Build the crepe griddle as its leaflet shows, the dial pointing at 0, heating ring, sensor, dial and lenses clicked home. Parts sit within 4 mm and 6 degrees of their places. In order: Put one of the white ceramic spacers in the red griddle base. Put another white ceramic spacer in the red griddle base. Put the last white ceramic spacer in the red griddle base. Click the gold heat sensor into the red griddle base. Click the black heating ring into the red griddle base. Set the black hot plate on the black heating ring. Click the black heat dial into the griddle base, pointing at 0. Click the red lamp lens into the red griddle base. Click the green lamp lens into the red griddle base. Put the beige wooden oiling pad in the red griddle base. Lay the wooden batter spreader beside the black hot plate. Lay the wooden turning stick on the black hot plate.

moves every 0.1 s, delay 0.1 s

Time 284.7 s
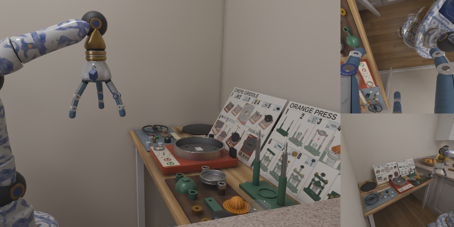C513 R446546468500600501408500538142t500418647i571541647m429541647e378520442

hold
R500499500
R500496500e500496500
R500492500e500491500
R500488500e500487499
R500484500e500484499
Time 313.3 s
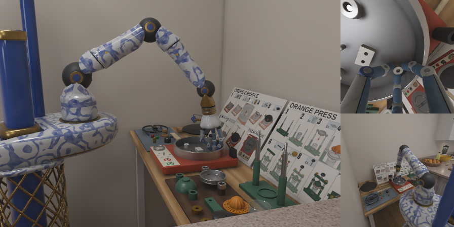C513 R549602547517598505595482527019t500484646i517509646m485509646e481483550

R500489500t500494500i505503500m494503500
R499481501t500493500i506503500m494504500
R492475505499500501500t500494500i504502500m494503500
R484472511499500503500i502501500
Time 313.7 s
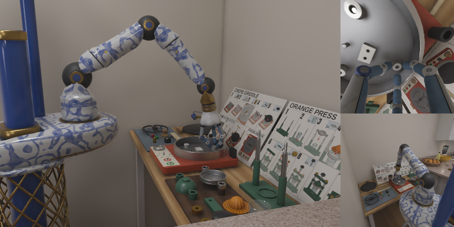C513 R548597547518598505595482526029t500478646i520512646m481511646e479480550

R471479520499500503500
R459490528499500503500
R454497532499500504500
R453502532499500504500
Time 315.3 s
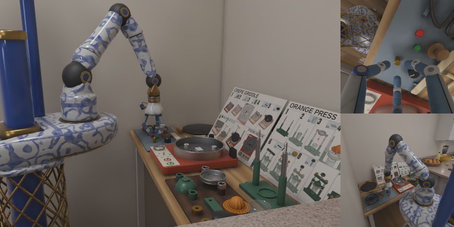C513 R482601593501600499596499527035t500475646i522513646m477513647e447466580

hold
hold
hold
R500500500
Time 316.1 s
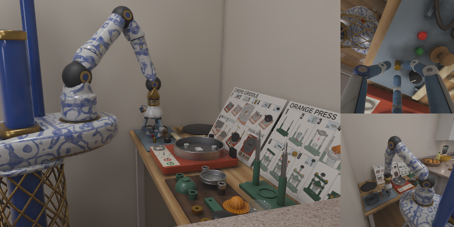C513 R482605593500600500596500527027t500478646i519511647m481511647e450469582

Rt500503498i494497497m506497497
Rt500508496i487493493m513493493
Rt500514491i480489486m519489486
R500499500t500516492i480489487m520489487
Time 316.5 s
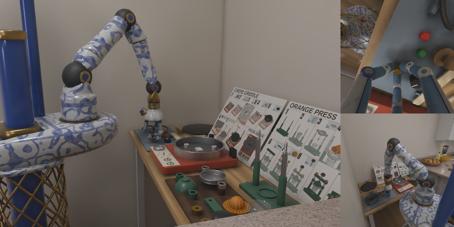C513 R482607593500600500596500527012t500486646i512507646m488507646e452471582

R500493500t500515492
R500484500
R503477495
R509472488
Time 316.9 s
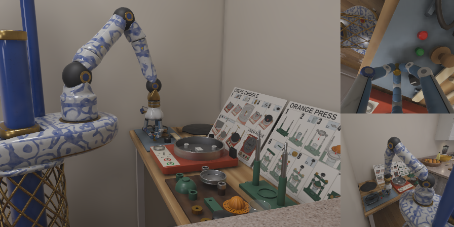C513 R482604593501600500596500527010t500487645i511506645m488506646e449468581

R518474477500500501500
R527480466
R533485459
R534489456
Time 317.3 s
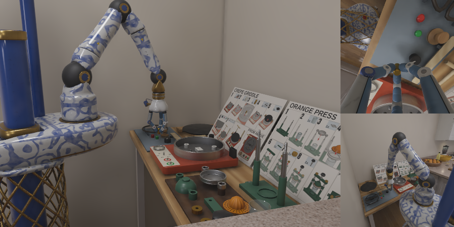C513 R490593583500600500596500527010t500487645i511506645m488506646e449462572

R534491456
R534491456
R534492456
R534493456e517507483
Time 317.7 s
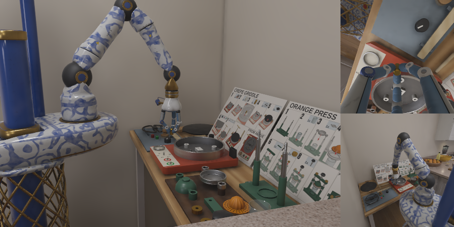C513 R507588561500600500596500527010t500487645i511506645m488506646e458462559

R533499457
R531509460
R523518470
R512522484
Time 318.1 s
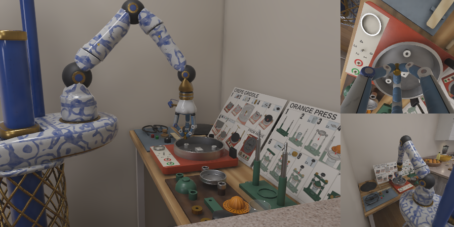C513 R521590543500600500596500527010t500487645i511506645m488506646e469468552

R504517495
R501508499
hold
hold
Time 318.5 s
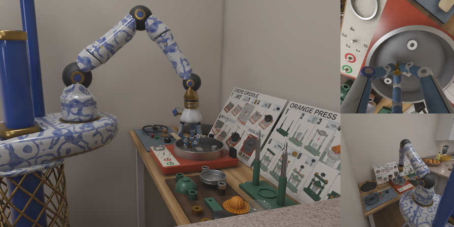C513 R523596540500600500596500527010t500487645i511506645m488506646e472471551

hold
hold
R500502500
R500504501
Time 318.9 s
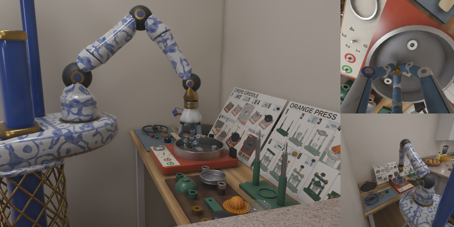C513 R523596540500600500596500527010t500487645i511506645m488506646e472471551

R501505501
R501506500i482489488m519488488
R500506499
R499505500
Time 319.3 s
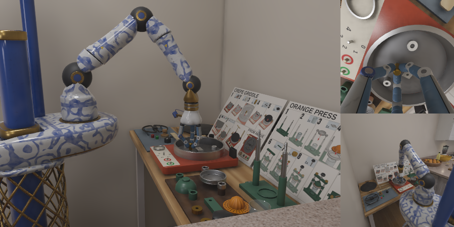C513 R523599540500600500596500527010t500487645i511506645m488506646e473473551

hold
R500501500
hold
hold
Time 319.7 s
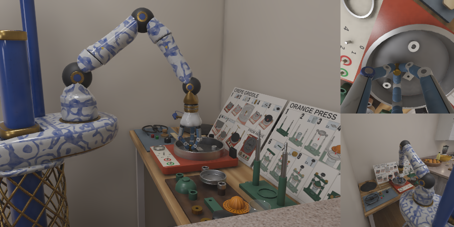C513 R523600540500600500596500527010t500487645i511506645m488506646e474474551

R500502500
R500504500
R500506500
R499508500
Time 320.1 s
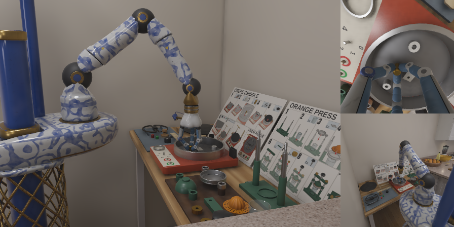C513 R523601540500600500596500527010t500487645i511506645m488506646e474474551

R500510500
R500510501i481489487m520489487
R499506501
R499501500
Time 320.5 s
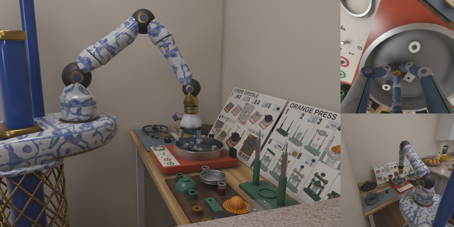C513 R523601540501600500596499527009t500487645i511505645m488506645e475475551

R499498500
R499497500
hold
hold
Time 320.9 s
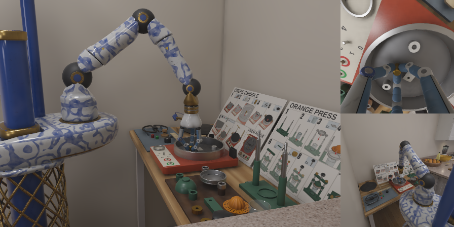C513 R523601540500600500596500527010t500487645i511506645m488506646e474474551

Rt500507496i490494494m510494494
Rt500499500i499500500m501500500
Ri501500500m499500500
R500496500t500499500i501501500m499501500
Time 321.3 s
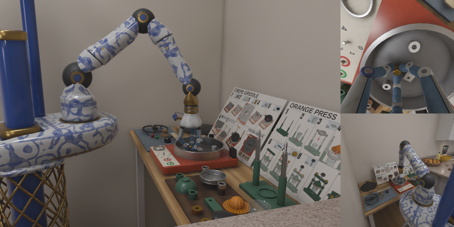C513 R523601540500600500596500527011t500486645i511506645m487507646e474474551

R500490500t500498500i502501499m499500499
R499483502t500497500i502501499m499501499
R494478513500501500500t500490500i508505500m492505500
R490477527500502500500t500485501i513508501m487508501
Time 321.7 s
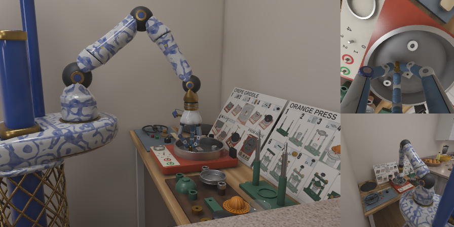C513 R523596541500600500596500527016t500484646i513507645m486508646e472471551

R483485542500503501500t500482501i517510502m484510501
R478495552500503501500
R476501556500503500500
R476503557500502500500m497502500
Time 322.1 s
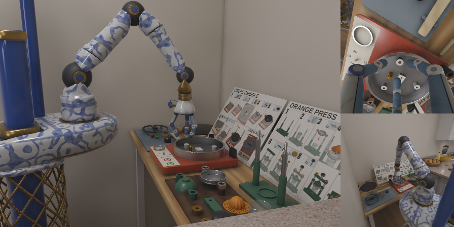C513 R516590558500600500597500523051t500465647i529516647m471517647e463466560

R477504558500502500500
R477504558500503500500
R476503558e480506532
R476504557501502500500
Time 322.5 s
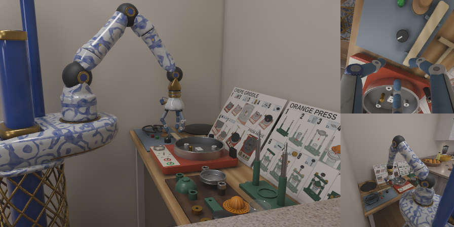C513 R504592587500600499598500519057t500463647i531518647m468518647e452467577

R476504557501503500500
R476504557
R476504557500502500500
R476504557500503500500
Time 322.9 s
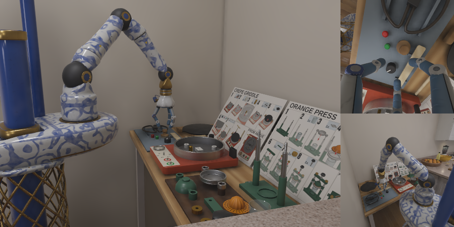C513 R493593612500600500599500516057t500463647i531518647m468519647e443472590

R477507556501502500500
R479510552501502500500
R484515538501502500500
R490517522
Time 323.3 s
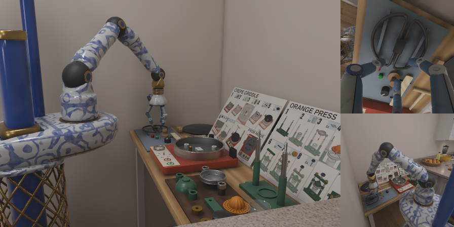C513 R485596634500600499599500512057t500463647i531518647m468519647e438478598

R496511509501501500500
hold
hold
hold
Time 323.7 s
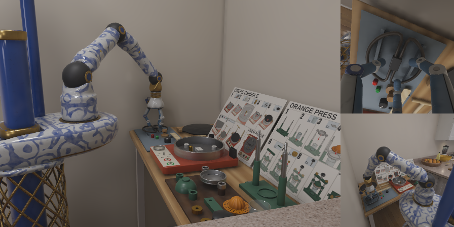C513 R482601640500600500599500510057t500463647i532518647m468519647e437483602

hold
hold
hold
R501499500
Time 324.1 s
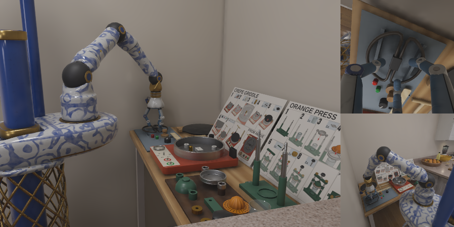C513 R482601640500600500599500510057t500463647i532518647m468519647e437483602

hold
hold
hold
R499510499t500506500i495497500m505497500
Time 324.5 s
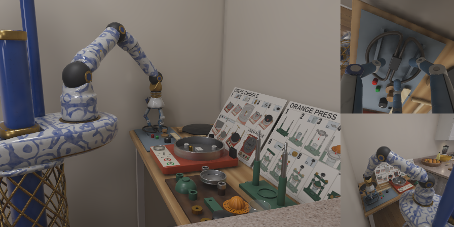C513 R482601640500600500599500510057t500463647i532518647m468519647e437483602

R499519498500501500500t500511500i490494500m510494500
R499515498t500512500i489494500m510494500
R499505499t500512500i489493500m511494500
Rt500506500i495497500m505496500
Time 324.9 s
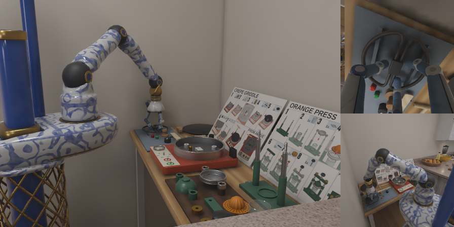C513 R482606639500600500600500510040t500473647i524514647m475515647e438486603

R500500500t500506497i492495496m508494496
Rt500512494i486492491m515489491
Rt500517491i481489487m520486487
R500499500i485489490m515489491
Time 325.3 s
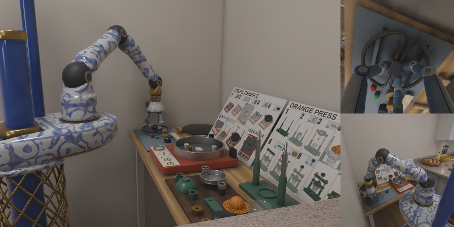C513 R482607639500600500600500510026t500476646i516510645m483512645e438486603

R500496500t500517492i492490495m511489494
R500488500t500515494i498491499m506491497
R501480498i499491499m506490497
R506475489i498490498
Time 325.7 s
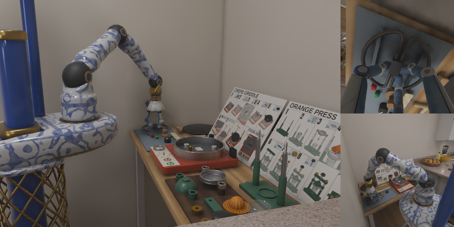C513 R482604639500600500600500509022t500477646i511510643m486512644e438485603

R512474478t500516493i496489496m507488495
R520480464t500518492i494488495m508487494
R525487454t500520490i492487493m510486492e513484480
R527492450t500522490i492486493m511485492
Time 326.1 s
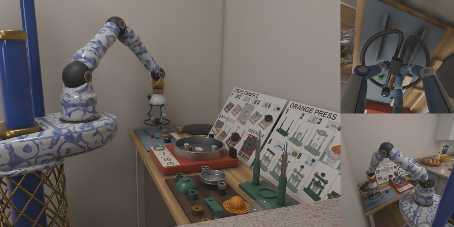C513 R487594630500600500600500510022t500476646i512509644m487512644e439476596

R526494450t500521490m510485492
R527495449i493486493
R527495449
R527495449
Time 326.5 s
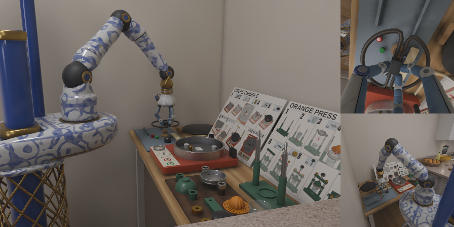C513 R500592604500600500600500510021t500476646i511508643m487511644e450470583

R527495449i494486493m509485492
R528495449
R527495449i495485494m508485493
R527495450
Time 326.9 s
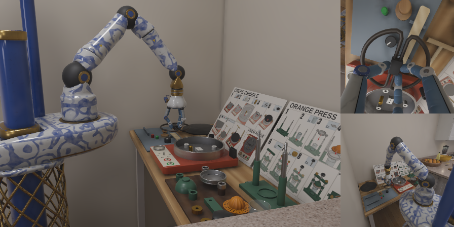C513 R513590582500600500600500510021t500476647i511508643m487511644e458468572

R527495450
R527495449e518505479
R527496449i496485495m506485494
R526502451
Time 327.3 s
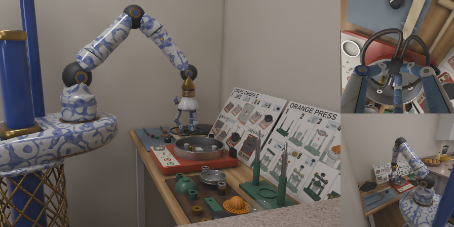C513 R523588562500600500600500510021t500476647i512508643m487511644e464469564

R524509455
R516515470
R508518485
R502511495t500522489i497485494m505484494
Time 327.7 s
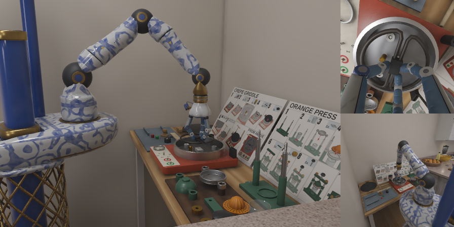C513 R533593543500600500600500510021t500475647i512508644m486511644e475476554

R500503499
R500499500500500500500
hold
hold
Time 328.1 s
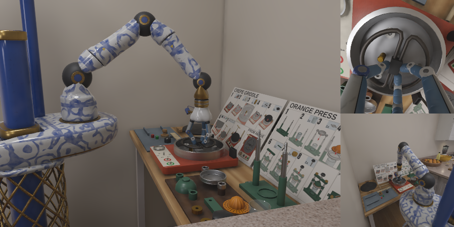C513 R534595542500600500600500510021t500475647i512507644m486510644e475477554

R502500500499501500500i497486495m505484494
R504500500498502500500
R503501500
R500502499
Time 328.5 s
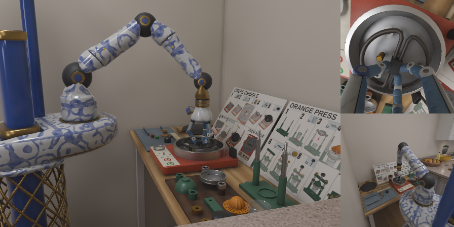C513 R535595542500600499600500508021t500475647i512507644m486510644e476478555

R499504499
R500505500
R500506500
R500505500
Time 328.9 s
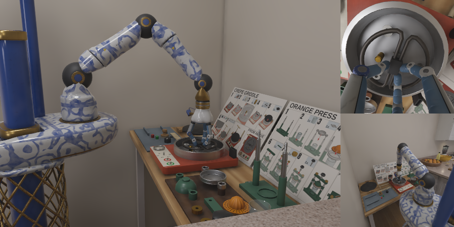C513 R535597542500600498600500508021t500475647i512507644m486510644e477479555

R500503500
hold
hold
R500501500
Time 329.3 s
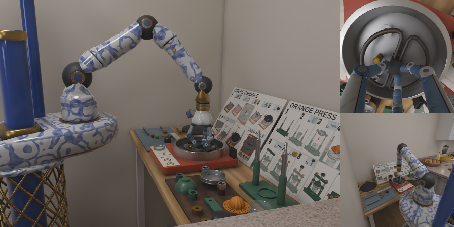C513 R535598542500600498600500508021t500475647i512507644m486509644e477480555

R500504500t500524488i498486495m505485494
R500507500
R499509500
R500511500
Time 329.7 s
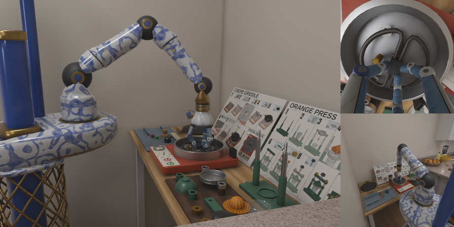C513 R535599542500600498600500508021t500475646i511507643m486509644e478481555

R500512500t500521491i486491491m516490490
R500506500
R500500501
R500496502t500520492i490490493m513489492
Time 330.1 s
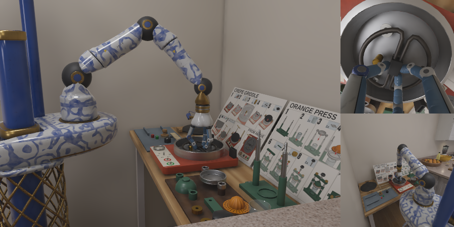C513 R535600541500600498600501508019t500475646i508509642m488510643e478481555

R500495501
R501495501
Rt500520491i493488493m514488490
hold
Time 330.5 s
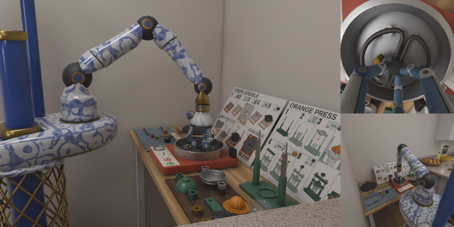C513 R534600541500600498600501508019t500475647i507509642m488511644e478481555

hold
R500497501t500511496i496494497m507494496
R500498501t500501500i499500500m501500500
R501497502t500499500i501500500m499500500
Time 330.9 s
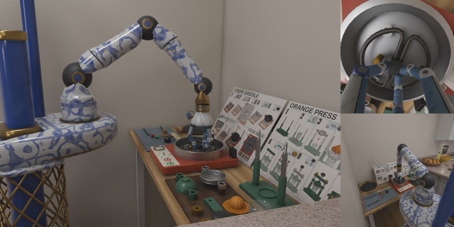C513 R534600541500600498600500508020t500475647i507509642m487511644e478480555

R501495501t500499500i502501500m499501500
R500490501t500499499i503501500m498501500
R499484501499498500500t500499499i503501500m498501500
R498479506499487499500t500494499i512505502m491503501
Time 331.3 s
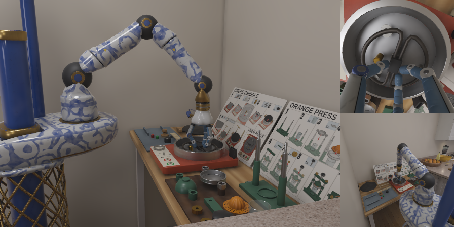C513 R535597542500600498600500508024t500472647i509510642m486512644e477479555

R497479513500474498500t500496500i514505503m490503502
R494484525499465498500t500498500i514504503m491503502
R492491536498460497500t500501500i509502502m494502501
R490498545498457497500i505501502
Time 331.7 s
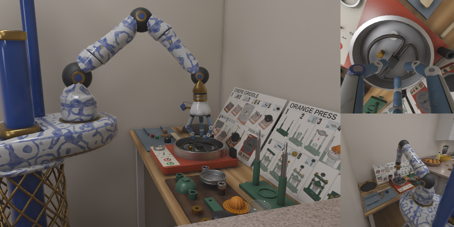C513 R533589548504600498591498542041t500468647i521514645m477515646e471472555

R488503549498457497500e489495514
R488505551498458496500
R488506552497457496500i501500500m499500501
R488506551497457496500
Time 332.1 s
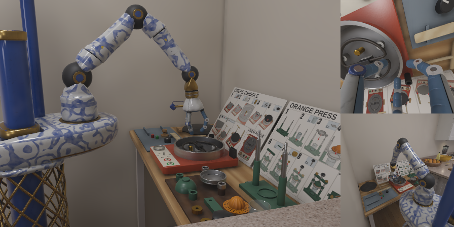C513 R528590572512599499539496592046t500469647i526516647m474516646e465469562

R488506551498458496500
R488505551496458496500
R488505551494458495500
R488506552493459495500
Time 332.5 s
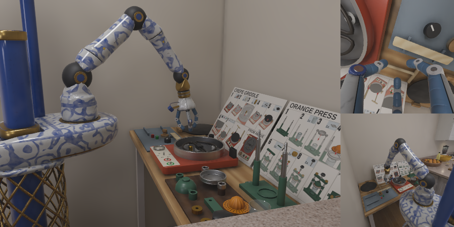C513 R524592592517599502482501598046t500469647i527515647m473516647e464471567

R487507552492459495500
R488506551492459494500
R488506551492459493500
R488506551492459493500
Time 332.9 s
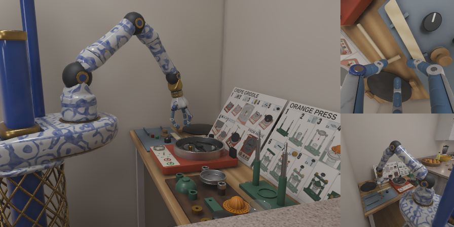C513 R519595615523597503427516567046t500469647i527515647m473516647e462475577

R488507549492459494500
R489511543492460494500e495517521
R491515536492462493500e496518520
R494517525493470494500e499516514
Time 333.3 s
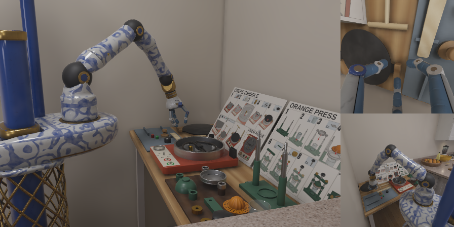C513 R514598636529595507405529509046t500469647i527515647m473516647e459482587

R497515512495479496500e501512509
R499509504498489498500
hold
hold
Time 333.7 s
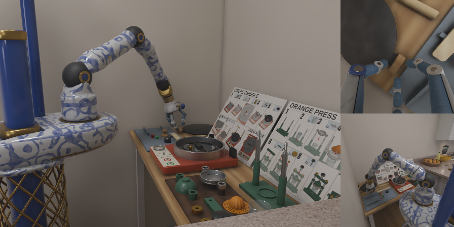C513 R513605644533594509410534474046t500469647i527515647m473516647e460488591

hold
R502509499500501500500t500506500i495497500m506497500
R504517498500502500500t500511500i490495500m510494500
R503515499t500512500i490494500m511493500
